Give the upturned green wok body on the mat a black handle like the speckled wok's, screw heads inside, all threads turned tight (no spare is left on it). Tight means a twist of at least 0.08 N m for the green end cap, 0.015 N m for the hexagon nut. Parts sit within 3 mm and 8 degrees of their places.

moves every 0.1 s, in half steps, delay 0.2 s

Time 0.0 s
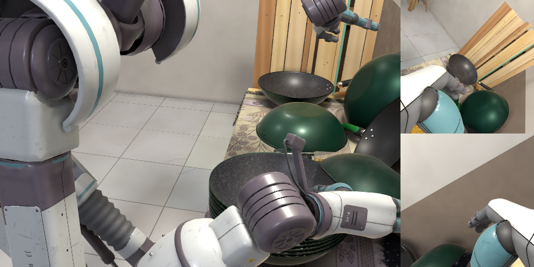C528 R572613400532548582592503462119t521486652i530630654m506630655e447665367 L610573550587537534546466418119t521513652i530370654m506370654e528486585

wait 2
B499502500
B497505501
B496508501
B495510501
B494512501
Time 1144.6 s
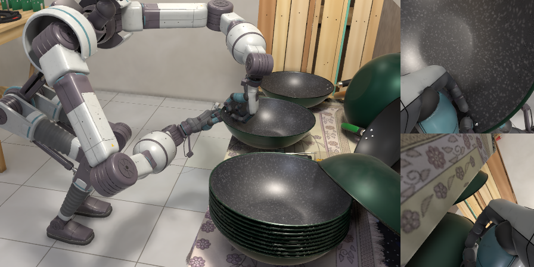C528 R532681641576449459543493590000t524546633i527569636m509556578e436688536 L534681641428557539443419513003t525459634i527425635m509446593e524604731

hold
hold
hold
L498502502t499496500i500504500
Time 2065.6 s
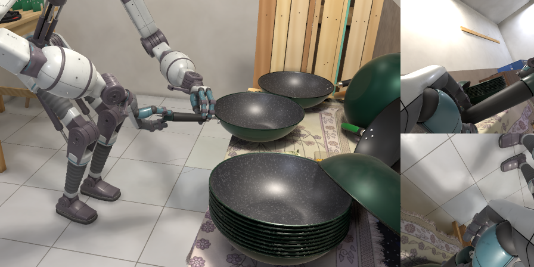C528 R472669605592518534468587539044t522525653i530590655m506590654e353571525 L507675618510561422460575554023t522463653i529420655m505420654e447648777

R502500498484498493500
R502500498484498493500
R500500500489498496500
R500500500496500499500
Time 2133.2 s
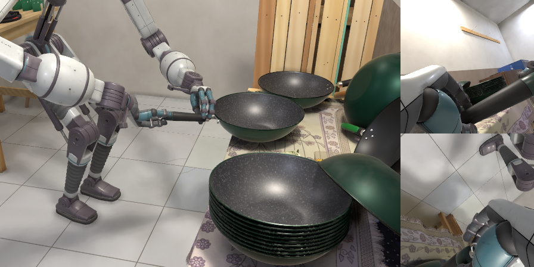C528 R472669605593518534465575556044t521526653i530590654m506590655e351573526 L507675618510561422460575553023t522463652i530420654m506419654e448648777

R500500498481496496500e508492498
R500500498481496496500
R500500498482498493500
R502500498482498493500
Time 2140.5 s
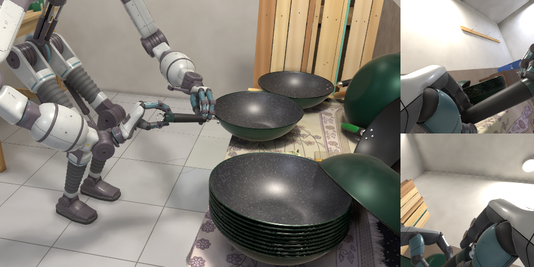C528 R472667605593518533523403488025t521528654i530572655m506576655e337617550 L507675618510562422460574554023t521463653i529420655m506419654e448648777

R501502504564512524500
R501502504564512524500e480510514
R501502506566512524500
R501502506564512524500
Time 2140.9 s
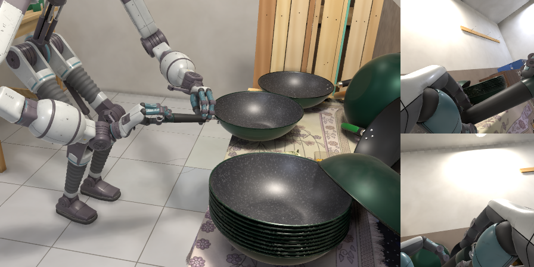C528 R472667604593518533535425443025t522529654i530572655m506576655e332620554 L507675618510562422460574554023t521463653i529420655m506420654e448648777

R499502506551510518500
R501500506533506514500
R501500506524504509500
R501500506522504508500e500498498
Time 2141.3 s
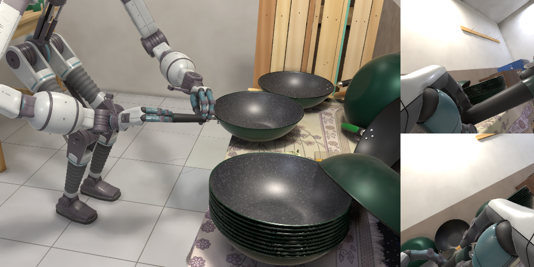C528 R473667604593518533537463415025t522529654i530572655m506575655e329620556 L507675618510562422460574554023t521464653i529421655m506420654e448648777

R501502506522504508500
R501500506522502508500
R501500506522502508500t500512498 Li501513496m500504499
R501500506522502508500
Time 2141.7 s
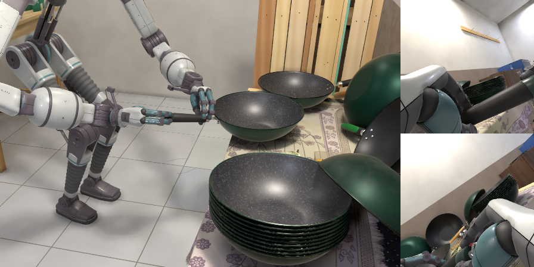C528 R473667604593518532536477410025t523529654i530572655m506575655e328620556 L507675618510562422460574554023t521464653i529421655m506420654e448648777

R501500506522502508500
R501502506522504508500
R501500506522504508500
R501500506522502508500
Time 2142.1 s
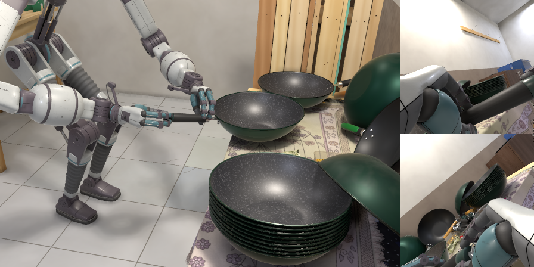C528 R473667604593518533534496406025t522528654i530572655m506575655e327620556 L507675618510562422460574554023t521464653i530421655m506420654e448648777

R501500504535504513500
R501500504553508518500
R501500504542508514500
hold
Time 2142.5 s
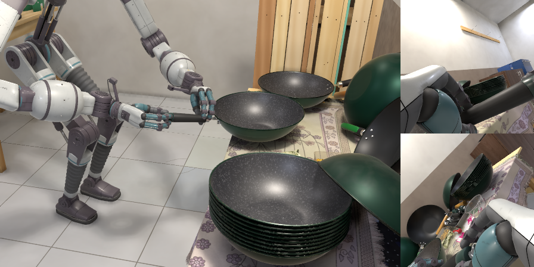C528 R473667604593518533530519406025t522528654i530572655m506575655e326618554 L507675618510562422460574554023t521464653i530421655m506420654e448648777

hold
R503500504500498500500t500510498i499494498m500495498
Rt500504499i500497499m500498499
Rt500499500i500501500m500501500
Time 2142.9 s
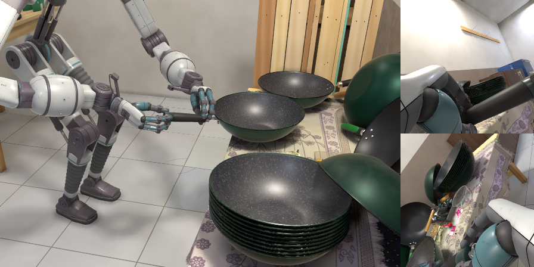C528 R473667604593518533526532409025t522528654i530572655m506575655e326618554 L507675618510562422460574554023t521464653i530421655m506420654e448648777

R501500504
Ri500501500m500501500
Rt500499500i500501500m500501500
Rt499498500i500502500m500503500
Rt499495500i500507500m500507500
Rt499494499i499515499m500512500
Ri499519498m500511500
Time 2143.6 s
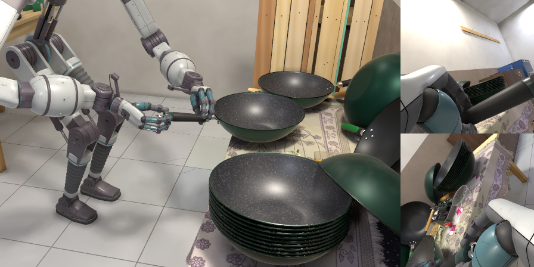C528 R473667604593518533526532409032t522525654i530576655m506578655e327618554 L507675618510561422460575554023t521463653i530421655m506420654e448648777

Rt500499499i499511499
Rt500502500i500503500
Rt500504500
Rt500504500
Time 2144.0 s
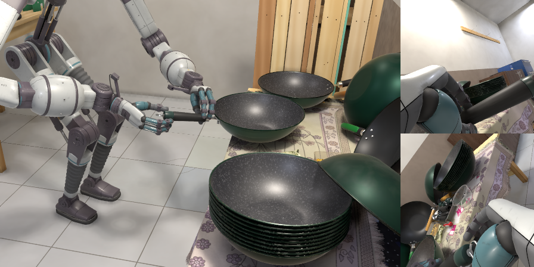C528 R473667605593518533527532409048t522523653i530591654m506590655e327618554 L507675618510561422460575553023t522463653i530420655m506419654e448648777

Rt500504500i500499500
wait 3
R500498500463492487500t499500500e503506504
R500498500425486474500
R501498504412484467500
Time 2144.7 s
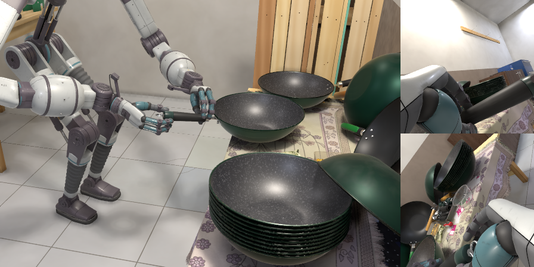C528 R473667605593518533528529408044t522526653i530591654m506590655e327618554 L507675618510561422460575553023t522463653i530420655m506419654e448648777

R499498504412482467500e515512505
R499500506412480467500
R499500504411480465500
R497502505411482465500e534494485
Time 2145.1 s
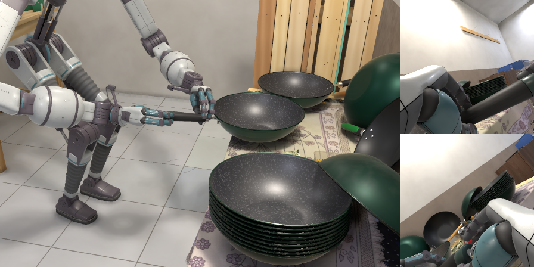C528 R473667605593519533538453420044t521526653i530591654m506590655e329620555 L507675618510561422460575553023t522463653i530420655m506419654e448648777

R498502502412482467500
R498502502412480467500
R498504502410480467500
R498502502410480467500
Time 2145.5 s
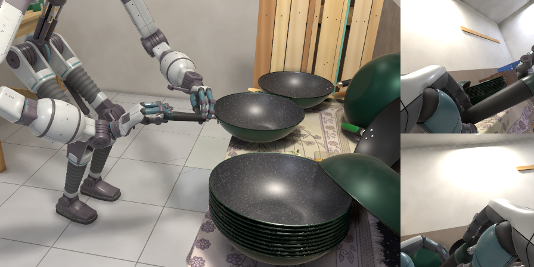C528 R472667605593518532530411465044t521526653i530591654m506590655e336618552 L507675618510561422460575553023t522463653i530420655m506419654e448648777

R498502502412480469500e531462463
R500504500412480469500
R500502498410480467500
R498502498410480469500
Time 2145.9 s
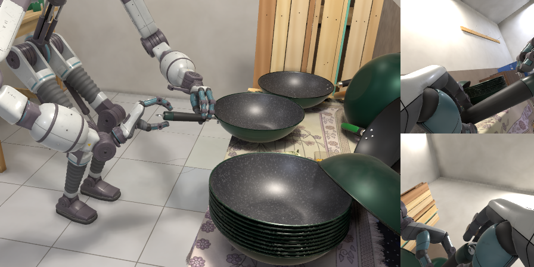C528 R472668606593518532507406532044t521526653i530591654m506590655e342611545 L507675618510561422460575553023t522463653i530420655m506419654e448648777

R500502498410480469500
R500502498410480469500
R500502498410480469500e509434464
R500504498410480469500
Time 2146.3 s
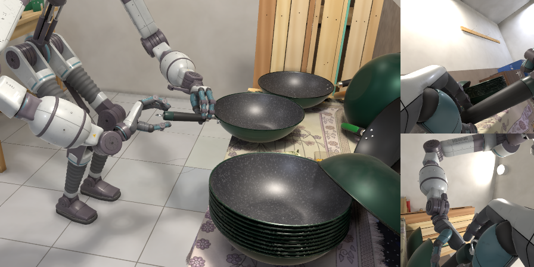C528 R472668606593517533478455587044t521526653i530591654m506590655e343600538 L507675618510561422460575553023t522463653i530420655m506419654e448648777

R499502496410482469500
R499500496413482471500
R499500496415482472500
R501500496434488478500
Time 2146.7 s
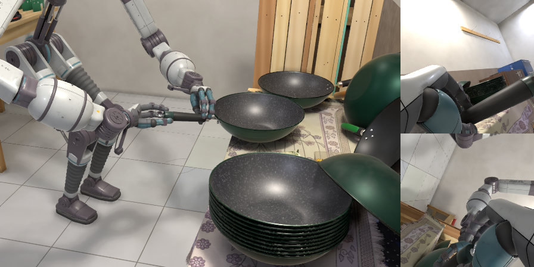C528 R472669605593517533463525590044t521526653i530591654m506590655e344588531 L507675618510561422460575553023t522463653i530420655m506419654e448648777

R502498498456492486500
R500500498465494491500
R500500498467494490500e525460485
R500502498470494492500
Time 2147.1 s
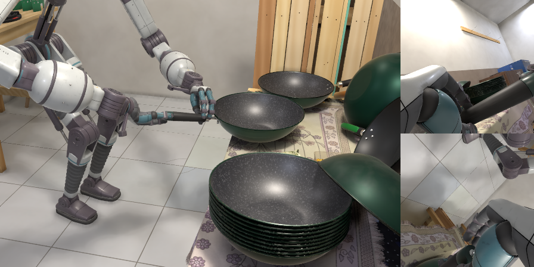C528 R472669605593517533463559572044t521526653i530591654m506590655e347579528 L507675618510561422460575553023t522463653i530420655m506419654e448648777

R502502498470494492500e532464487
R500500498476494493500
R500500498480496494500e519480494
R500502498480496494500
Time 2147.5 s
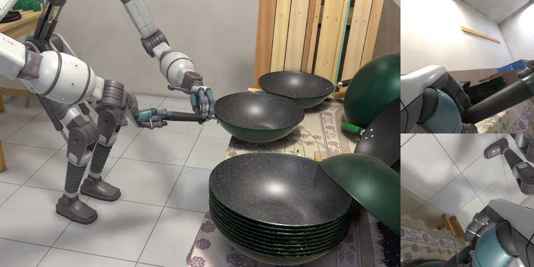C528 R472669605593518533466576555044t521526653i530591654m506590655e352572525 L507675618510561422460575553023t522463653i530420655m506419654e448648777

R502502500480496494500
R502500498483498495500
R500500498483498495500
R499500496480498494500
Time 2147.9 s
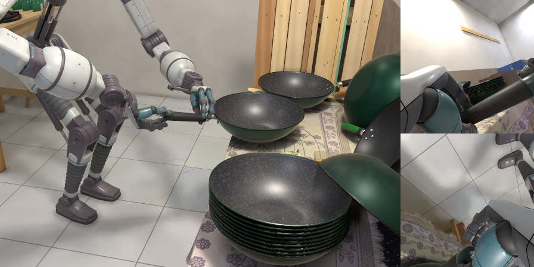C528 R472669605592518534468585542044t521526653i530591654m506590655e353571525 L507675618510561422460575553023t522463653i530420655m506419654e448648777

R502500498480498492500
R502500498482496493500
R502498500487498495500
hold
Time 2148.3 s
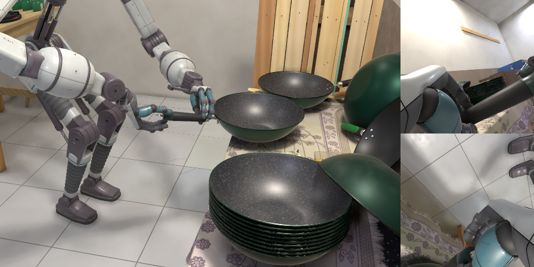C528 R472669605592518534471591530044t521526653i530591654m506590655e349576527 L507675618510561422460575553023t522463653i530420655m506419654e448648777

hold
R500500498500500500500
hold
hold
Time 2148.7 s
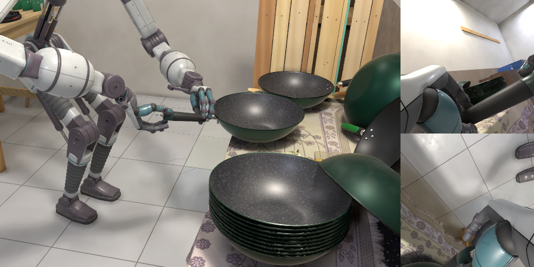C528 R472668605593518533473593525044t521526653i530591654m506590655e349577527 L507675618510561422460575553023t522463653i530420655m506419654e448648777

hold
Rt500503500i500497500m500496499
Rt500505500i500496500m500494499
Ri500496500
Rt500499500i500496500m500496500
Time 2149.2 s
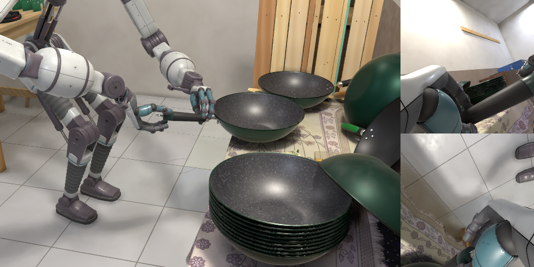C528 R472668604593518533473593525038t521528653i530588654m506586654e349577527 L507675618510561422460575553023t522463653i530420655m506419654e448648777

Rt500498500i500496500m500496500
Ri500496500m500496500
Ri500496500m500496500
Ri500496500m500496500
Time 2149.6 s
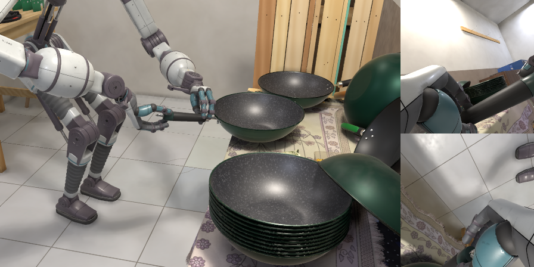C528 R472668604593518533473593525035t521527653i530583654m506582654e349577527 L507675618510561422460575553023t522463653i530420655m506419654e448648777

Ri500496500m500496500
Ri500496500m500496500 Lt504480494i499515496m501506498
Ri500496500m500501500
Ri500496500
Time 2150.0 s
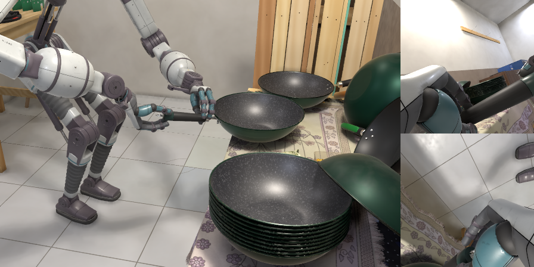C528 R472668604593518533473593525031t521527653i530579654m506578654e349577527 L507675618510561422460575553023t522463653i530420655m506419654e448648777

Ri500496500
Ri500496500
Ri500496500
Ri500498500
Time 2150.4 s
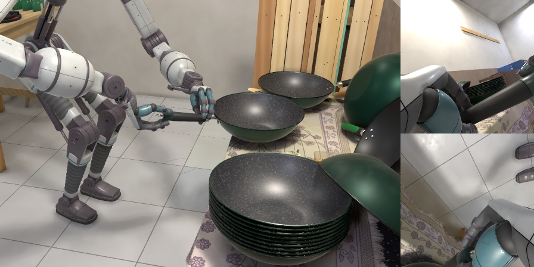C528 R472668604593518533473593525030t521527653i530574655m506579654e349577527 L507675618510561422460575553023t522463653i529420655m507419654e448648777

Rt500506499i500499499m500499500
Rt500507499i500499499
hold
Ri500497500m500499500
Rt501506499i500496499m500498499
Ri500495498
Rt501507499i500495498
R500500502504500501500
R500502502511502504500i500496499
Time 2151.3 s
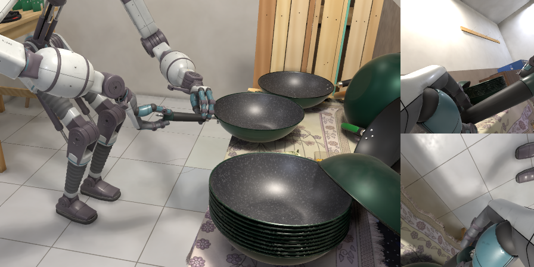C528 R472668604593518533473593525026t521529653i530573654m506578654e349577527 L507675618510561422460575554023t522463653i529420655m507419654e448648777

R498502502518504507500
R498502502520504508500
R500500502518502507500
R500500502518502507500
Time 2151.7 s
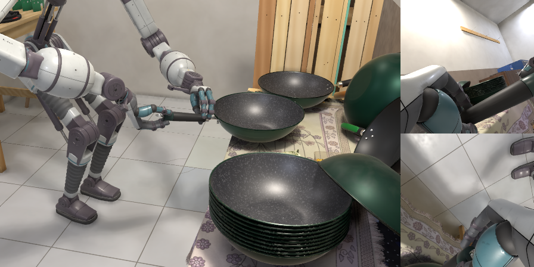C528 R472669605593518533470588536026t521529653i530573654m506578654e351574526 L507675618510561422460575554023t522463653i529420655m507419654e448648777

R500500500520502506500
R500500500518502507500
R500500502518504507500
R498500502518504509500
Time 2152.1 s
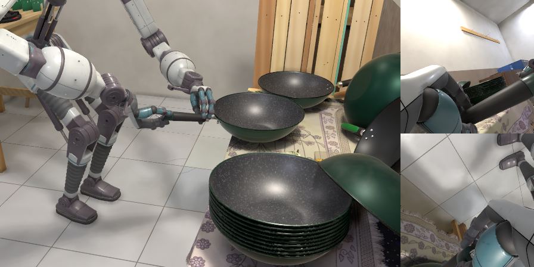C528 R472669604593518533467582547026t521529653i530573654m506579654e355569525 L507675618510561422460575553023t522463653i529420655m507419654e448648777

R498500502518502507500
R500500502520502506500
R500500502520504506500
R500498502518504507500
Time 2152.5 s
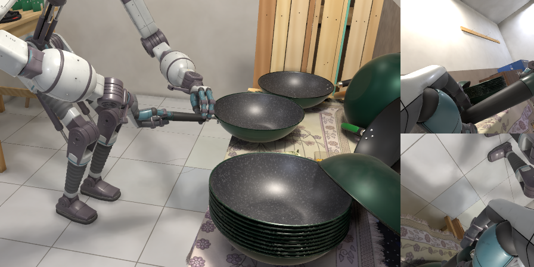C528 R472669605592518533464572559026t521529653i530573654m506579654e351574526 L507675618510561422460575554023t522463653i529420655m507419654e448648777

R500498502524504507500
R501500504537506513500
R501500504548510517500
R500498502557512519500t501507499
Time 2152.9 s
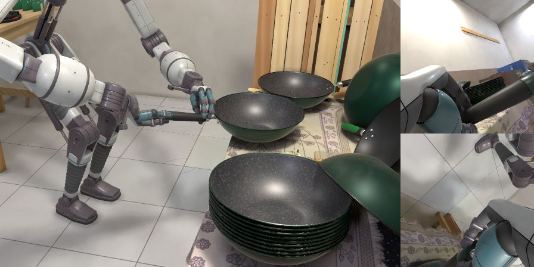C528 R472669605592519533462556574026t521530653i530573654m506579654e347580528 L507675618510561422460575553023t522463653i529420655m507419654e448648777

R500498502563512520500t501508499i499495499m500497500
R502498502566512522500t501509499i499494498m500497499
R502498502566512522500m500496499e502542518
R502498502564514522500
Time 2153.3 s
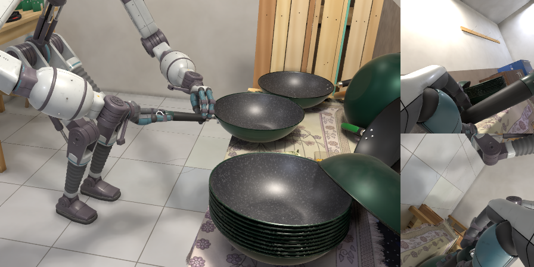C528 R472669605592519533463518591026t522530653i530574655m506579654e344589532 L507675618510561422460575553023t522463653i529420655m507419654e448648777

R502498502564514522500i500493498
R502498502564512522500
R502498502564512522500
R502500502564514522500
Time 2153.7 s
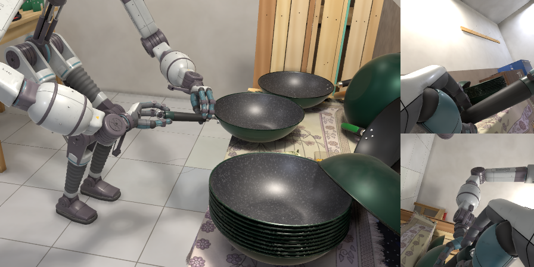C528 R472668606592519534476461589025t522531653i530574655m505579654e344598536 L507675618510561422460575553023t522462653i529420655m507419654e448648777

R502500502564514522500
R502498502564514522500e496540523
R500500502564514522500
R500500502564514522500
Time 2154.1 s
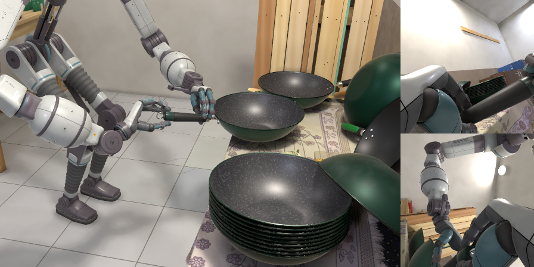C528 R472668606592519533491425566025t522531653i530573655m505579654e343607541 L507675618510561422460575553023t522462653i529419655m507419654e448648777

R500500502564512522500
R502500502564512522500
R502500502564514524500e484526524
R502500502564514524500
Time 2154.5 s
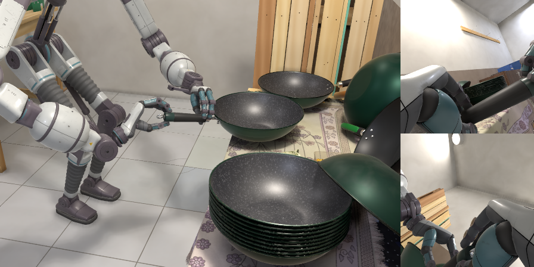C528 R472668605592518534510403524025t522530653i530573655m505579654e340614547 L507675618510561422460575553023t522462653i529419655m507419654e448648777

R501500504564514524500
R501500504564514524500t499508498
R502500502564514522500
R502500502564512522500e481512516
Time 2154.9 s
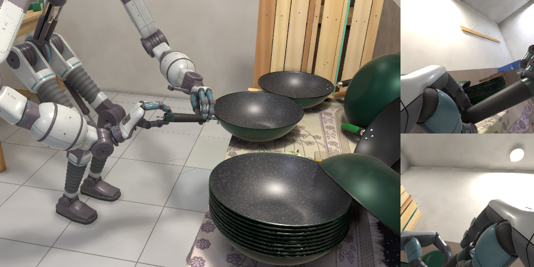C528 R472667605592518533528407475025t522530653i530573655m505579654e336618551 L507675618510562422460574554023t522463653i529420655m507419654e448648777

R500502502564512524500
R501502504564512524500
R501502504564512524500
R501500504564512526500e483500505
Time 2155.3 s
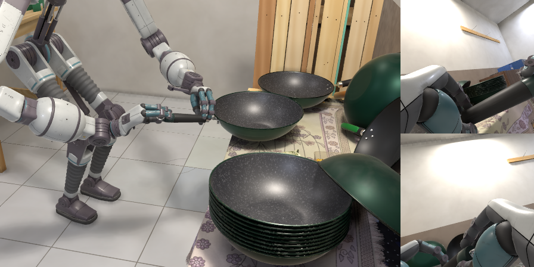C528 R473667605593518533537436433025t521530653i530573655m505579654e331620555 L507676618510562422460574554023t522463653i529420655m507420654e447648777

R500502502564512526500
R500502502562512524500
R501502504562512524500 Lt505479494i500514495m499504498
R501502504564512524500e498488490
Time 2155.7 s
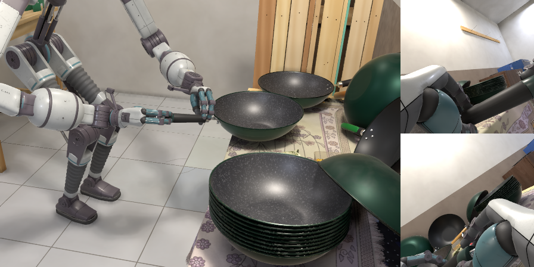C528 R473667604593518533536482409025t521530653i530573655m505579654e327620556 L507676618510562422460574554023t522464653i529421655m507420654e448648777

R501502504562512524500
R501500504540506516500
hold
hold
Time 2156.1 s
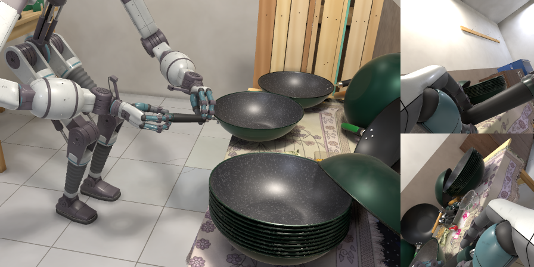C528 R473667604593518533526532409025t521530653i530573655m505578654e327617554 L507675618510562422460574554023t522464653i529422655m506420654e448648777

hold
R500500500500500500500
Rt501509498
hold
